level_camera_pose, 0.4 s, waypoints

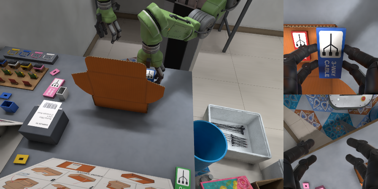R -150 508 769, 0 100 0, 81 0 -58, 61, tips 19 -38 146, 18 39 147, -18 39 146, -18 -38 146. L 45 516 489, 1 100 0, 98 -1 -18, 43, tips 18 29 146, 18 -30 146, -18 -30 146, -18 29 146. Base. Camera 634, 3 79 62, 100 -3 0
R462627442500600500581500442061t500500500i500500500m500500500r500500500 L511629372501600500598499482043t500500500i500500500m500500500r500500500 B500500500

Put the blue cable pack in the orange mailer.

R462627442500600500581500442060r500499500 L485634370500600500599500485028t500477492i500533487m500533487r500468488
